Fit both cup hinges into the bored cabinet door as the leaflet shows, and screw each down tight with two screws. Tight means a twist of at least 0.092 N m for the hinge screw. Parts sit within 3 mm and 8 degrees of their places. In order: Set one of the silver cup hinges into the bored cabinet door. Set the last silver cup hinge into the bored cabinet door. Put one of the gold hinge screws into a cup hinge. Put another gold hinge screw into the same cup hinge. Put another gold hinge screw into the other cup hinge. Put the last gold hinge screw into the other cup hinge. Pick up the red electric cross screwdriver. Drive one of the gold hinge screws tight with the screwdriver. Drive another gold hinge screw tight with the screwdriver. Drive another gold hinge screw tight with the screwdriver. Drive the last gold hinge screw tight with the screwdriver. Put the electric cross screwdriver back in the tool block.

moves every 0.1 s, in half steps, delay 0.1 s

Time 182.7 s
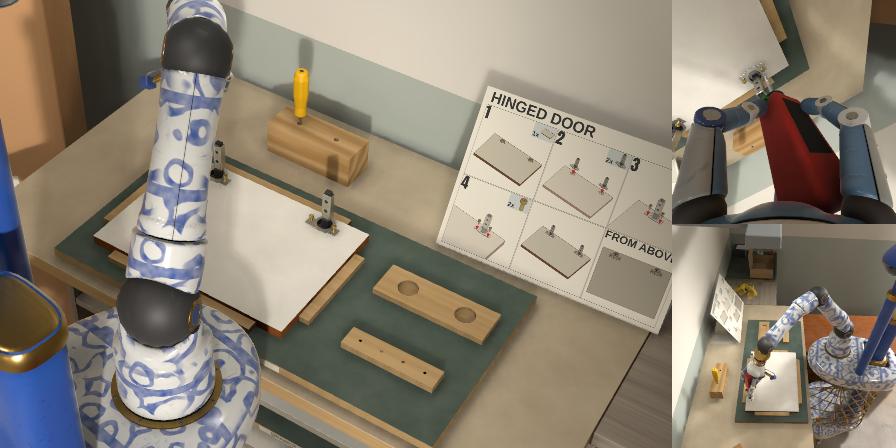C542 R459797654500594534500466594043t500471645i526515646m475515645e471706559

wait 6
Rt500529486i460481473m539482474
hold
hold
R499502502
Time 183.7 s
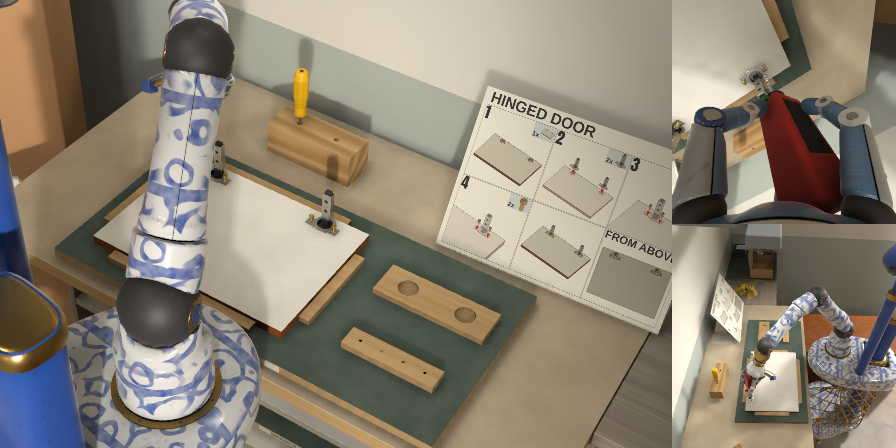C542 R459798654500594534500466594043t500471645i526515646m475515645e471706559

R498506503
R499506502
R500504500
R501502498
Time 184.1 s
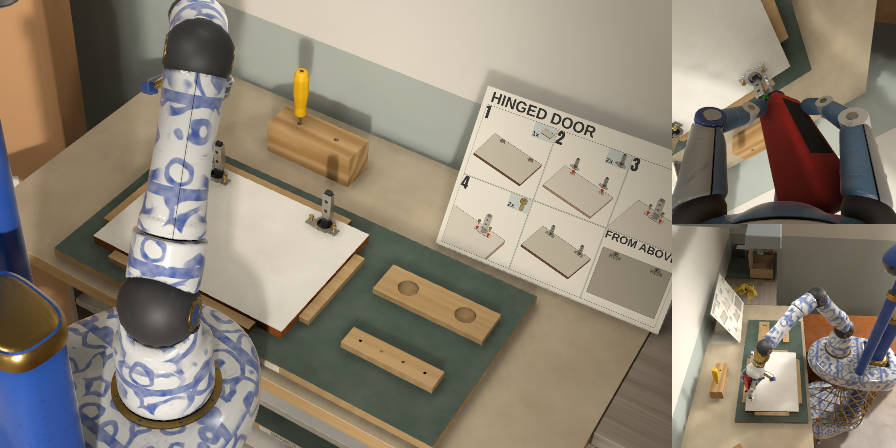C542 R459799654500594534500466594043t500471645i526515646m475515645e471707560

hold
R500498500t500528486m540481473
hold
hold
hold
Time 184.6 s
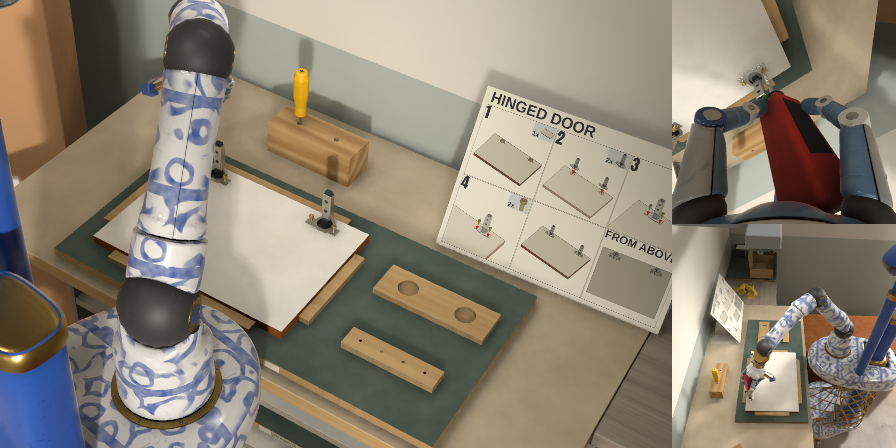C542 R459800655500594534500466594043t500471645i526515646m475515645e471707560

R499504497
R499508497
R500506500t500528487i459481472
R500508500
R500510500
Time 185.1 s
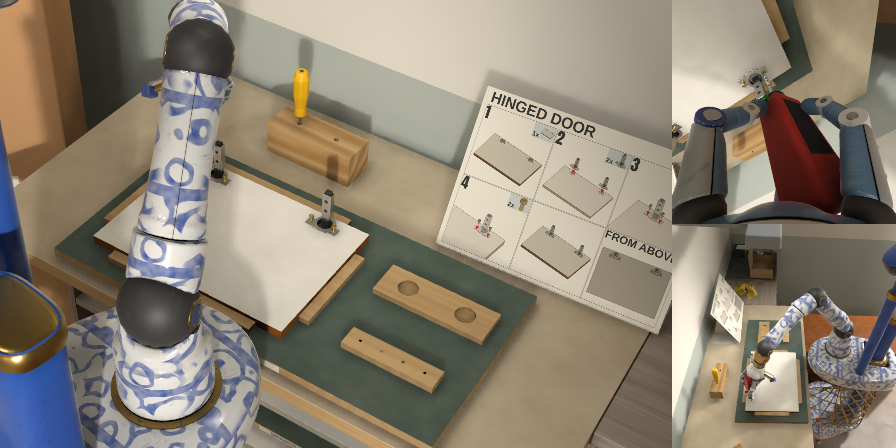C542 R459801654500594534500466594043t500472645i526516646m475516645e471707560

R500510500
R500512500
hold
hold
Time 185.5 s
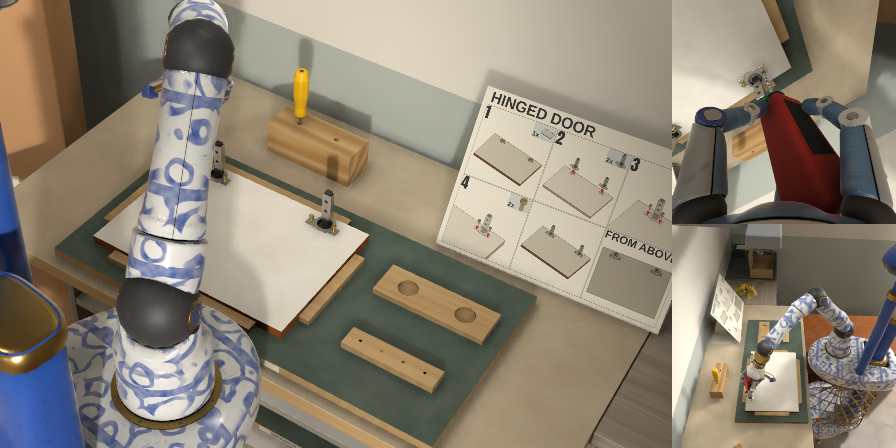C542 R459801654500594534500466594043t500472645i526516646m475516645e471708560

R500512500500502500500
hold
R500512500
hold
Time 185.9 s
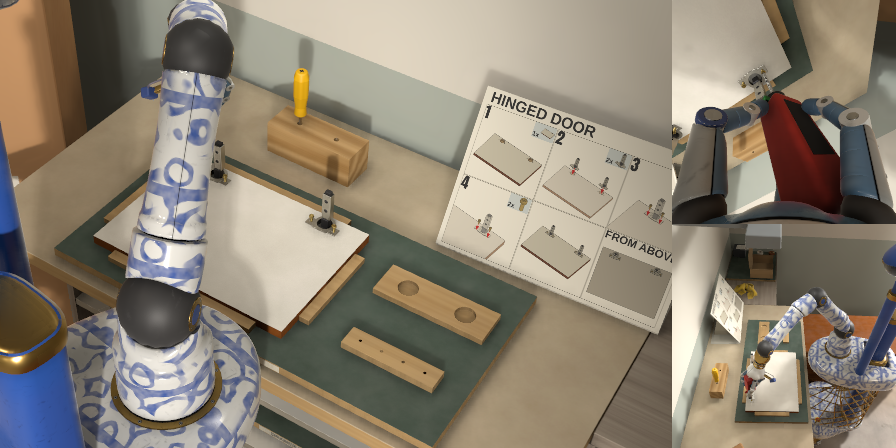C542 R459801654500594535500465594043t500472645i526516646m475516645e470708560

hold
R500512500
Rt500526488m540481473
hold
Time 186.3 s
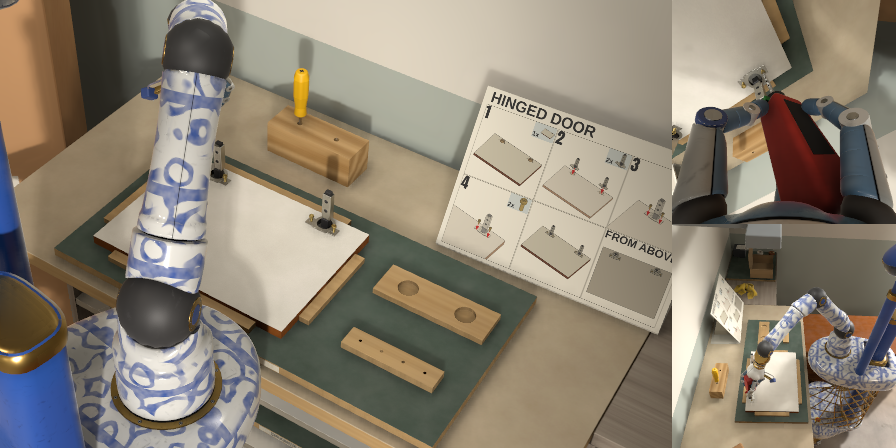C542 R459801654500594535500465594043t500472645i526516646m475516645e470708561

R502512501
Ri459481473
R500512500500502500500
hold
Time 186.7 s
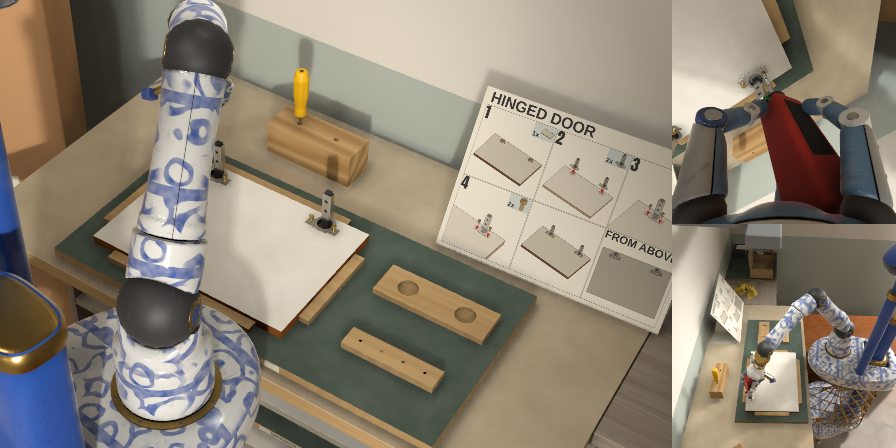C542 R459802654500594535500465594043t500473645i526517646m475516645e470708561

hold
R502512501
hold
hold
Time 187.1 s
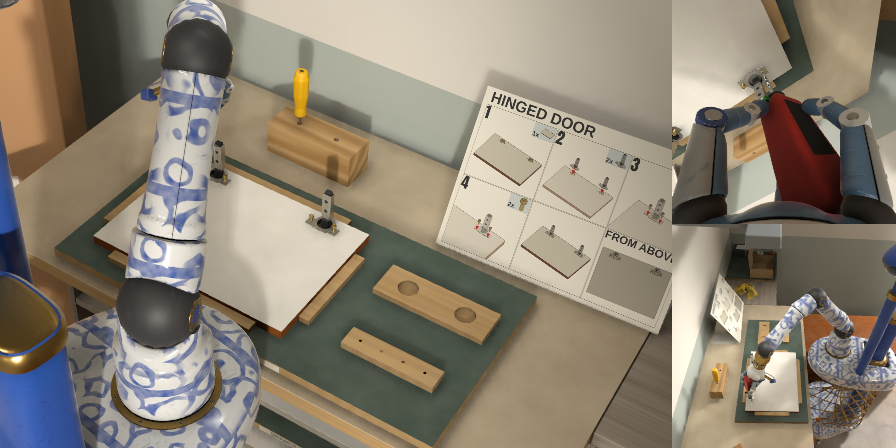C542 R459802654500594535501465594043t500473645i526517646m475517645e470708561

R500512500
hold
R502512501497502501500t500524489i458481472
R502512501
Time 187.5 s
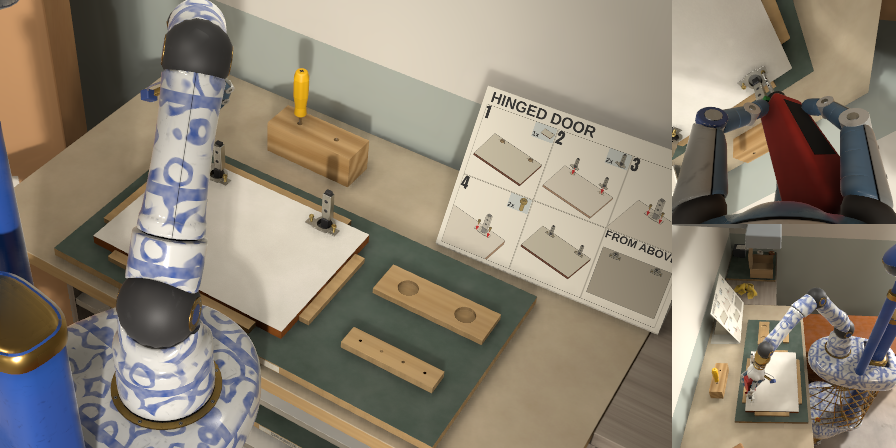C542 R459802654500594535501465594043t500473645i526517646m475517645e470708561

R502512501500502500500
R501512498
hold
hold
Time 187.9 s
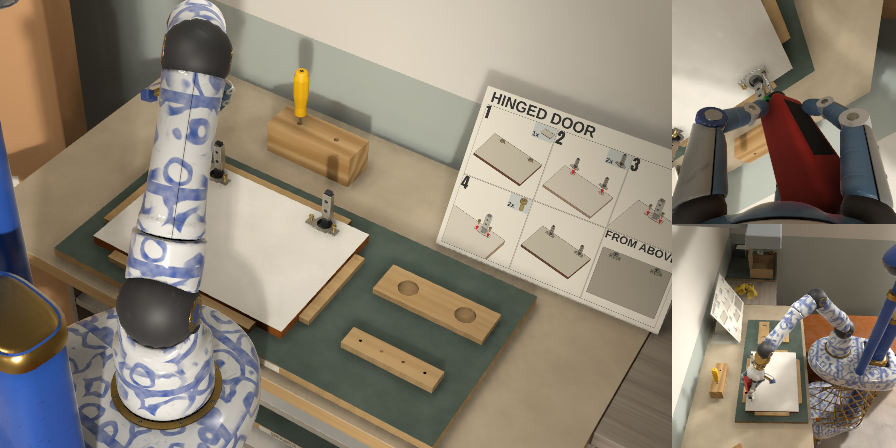C542 R459803654501594534502466594043t500473645i526517646m475516645e470708561

R502512501
hold
R500512500
R500512500
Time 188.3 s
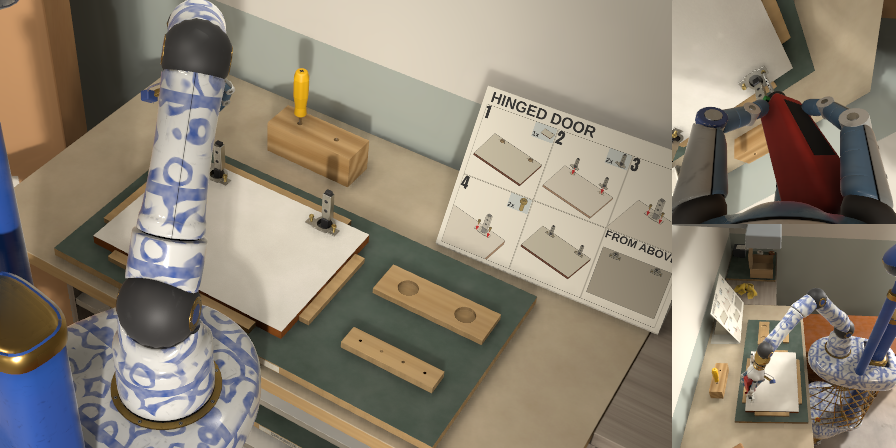C542 R459803654501594534502466594043t500473645i526517646m475516645e470708561

R500512500500502500500
hold
R500512500
hold
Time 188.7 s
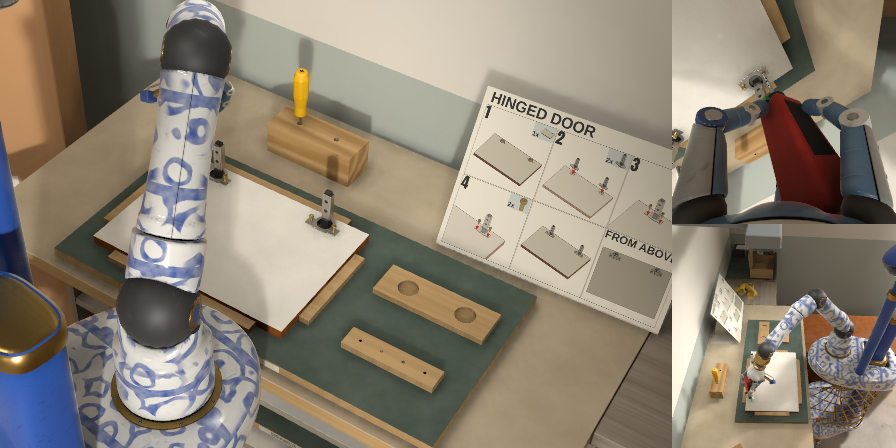C542 R459803654501594535503465594043t500473645i526517646m475517645e470708561

R500512500i458482473m541479471
hold
R500512500t500522490i455485473m539476471
R500514500498506499500
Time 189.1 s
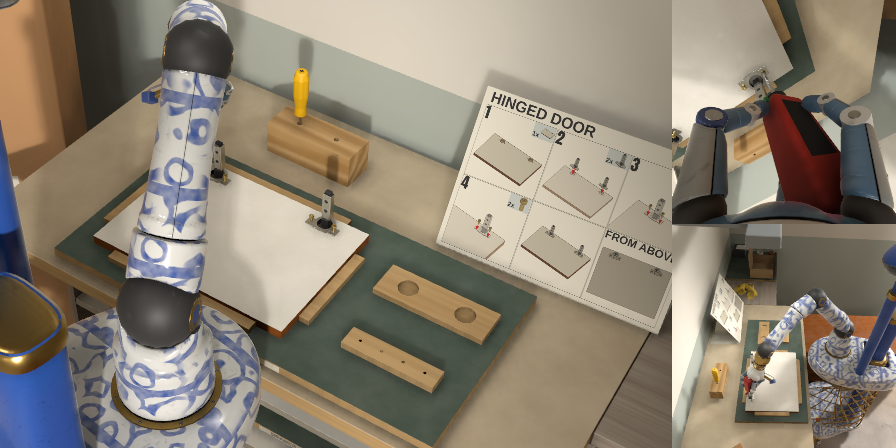C542 R459804654500594535501465594043t500474644i531513645m481521645e471708561

R499514502498506499500i452488472m535473471
R499498502500500500500
Ri451489472m534472471
hold
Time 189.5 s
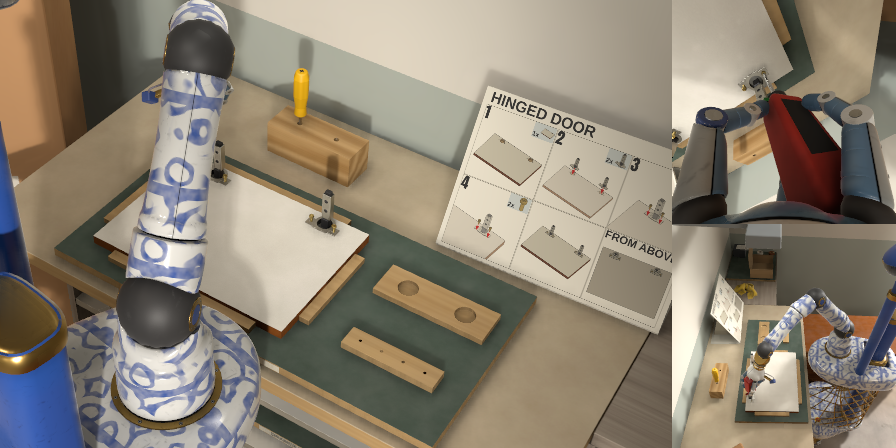C542 R459803654499594534500466594043t500473645i531513645m480520645e471708561

hold
Ri451491472m534472471
hold
R503500499502492501500
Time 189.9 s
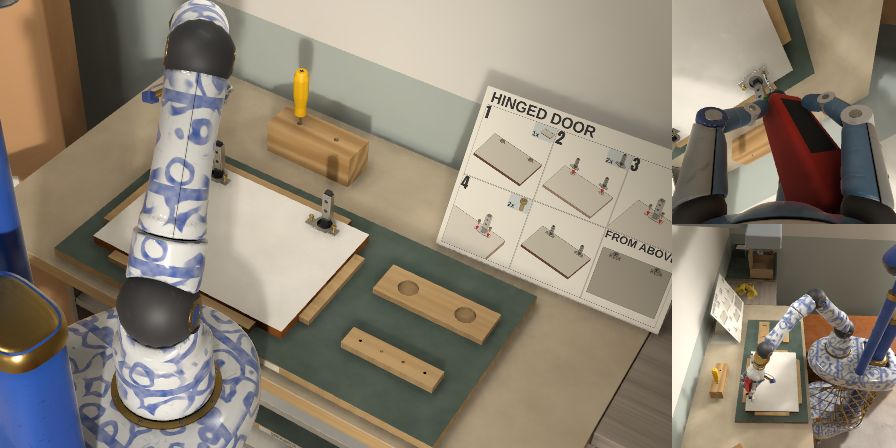C542 R459803654499594534499466594043t500473645i530514645m480519645e471708561

R504498500502478501500t501522490i450492471m534471470
R504498500501470498500
R504498500501468498500
R504498500502470501500t501522491i454486470m538476472
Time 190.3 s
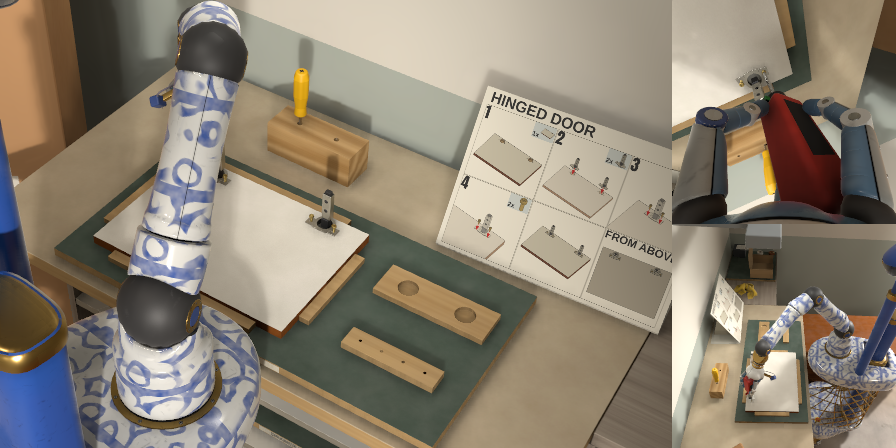C542 R460803654492594533475466591043t500473645i523519645m472513645e476709561

R502498501501470503500t501522490i456484469m540479472
R500498500501474503500t501522490i459482470m543482472
R499498502502482501500
R497498501502490501500i462481471m545485473
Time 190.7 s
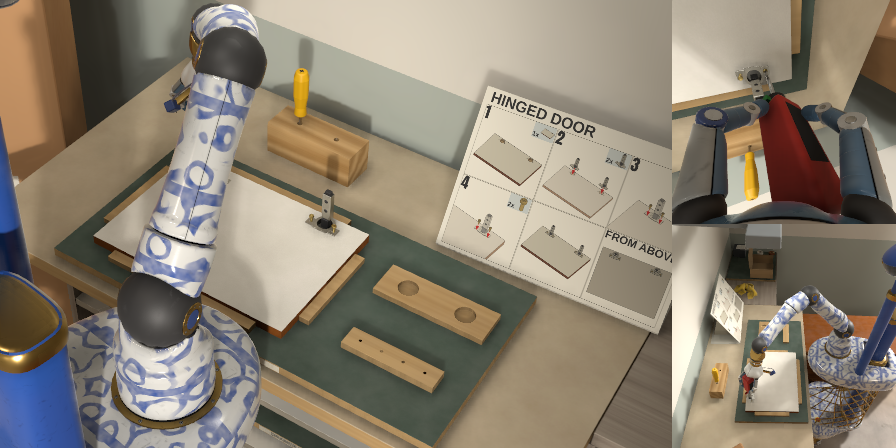C542 R460803654486594531460466585043t500472645i519520645m469511645e481711562

hold
Ri462480471m546486473
hold
Ri462479471m546487472
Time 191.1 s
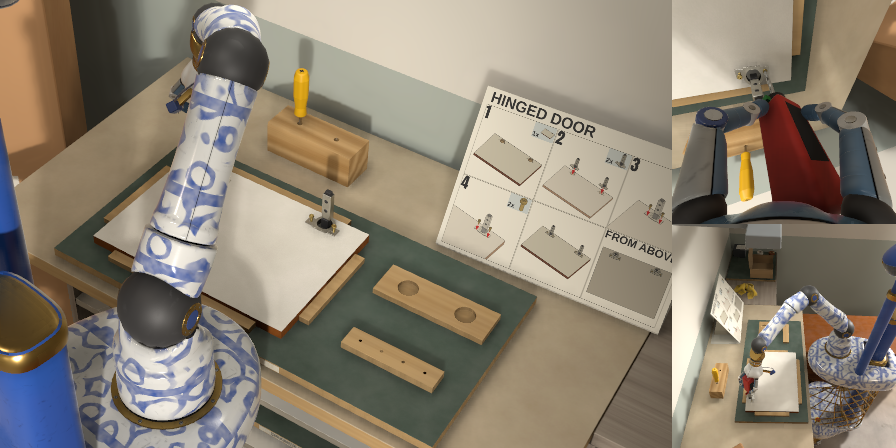C542 R460803654486594531459466585043t500472645i520519645m470512645e482712562

R500494500
R500490500
R499482497i462479471m546487472
R498474492i463479472m546488472
